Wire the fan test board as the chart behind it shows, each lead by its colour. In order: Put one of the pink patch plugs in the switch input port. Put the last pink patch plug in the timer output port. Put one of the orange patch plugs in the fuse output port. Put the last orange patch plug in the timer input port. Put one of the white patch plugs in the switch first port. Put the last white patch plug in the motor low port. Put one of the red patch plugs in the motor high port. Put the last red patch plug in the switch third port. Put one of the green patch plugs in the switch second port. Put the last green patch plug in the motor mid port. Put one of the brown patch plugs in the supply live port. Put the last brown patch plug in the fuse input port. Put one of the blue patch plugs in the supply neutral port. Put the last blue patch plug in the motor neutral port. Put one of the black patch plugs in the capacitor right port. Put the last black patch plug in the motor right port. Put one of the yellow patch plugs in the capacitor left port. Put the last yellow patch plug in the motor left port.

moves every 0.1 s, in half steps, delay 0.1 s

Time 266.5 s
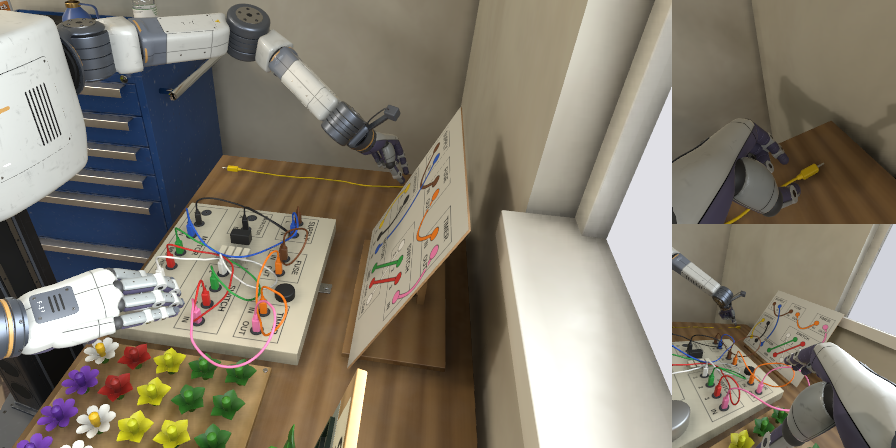C537 R437619363523583552583456534096t515488623i521606624m504606625r487607622l472604602e331617314 L543656511553583482469500405014t515474624i515432625m506457573r490460566l479461560e451586545

L530522492494476478500
L525526491496480482500
L517524494498486487500
L508518498
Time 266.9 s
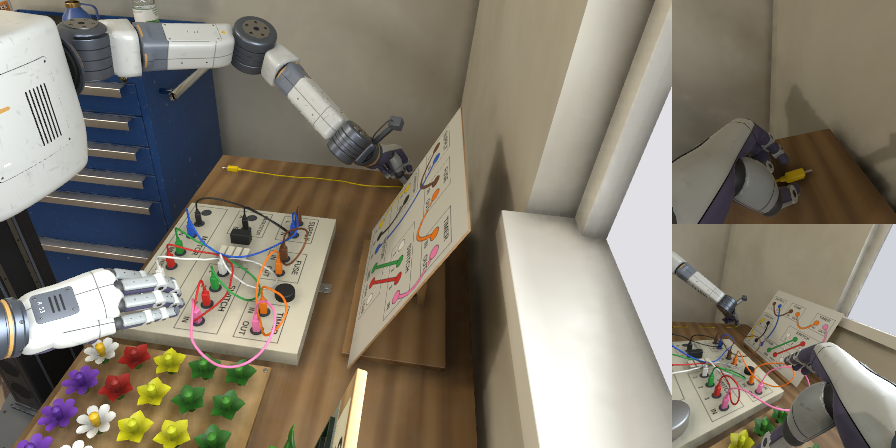C537 R437619363523583552583456534096t515488623i521606624m504606625r487607622l472604602e331617314 L548660509565575488482500402014t515474624i515432625m506457573r490460566l479461560e455591538

L504510500t500495500i500505500
L500506500
L500506500t500495500i500505500
L500504500t500496500i500505500
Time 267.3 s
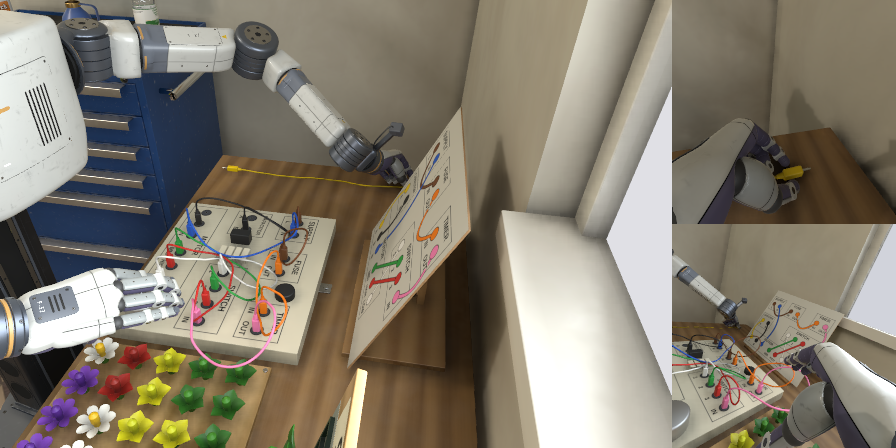C537 R437619363523583552583456534096t515488623i521606624m504606625r487607622l472604602e331617314 L549662509567574489484500401008t515470624i515436625m506457574r490460566l479461560e456593536

Lt500496500i501505500e495512504
Lt500495500i501505500
L501504503t499495500i500505500
Lt499499500i500503500
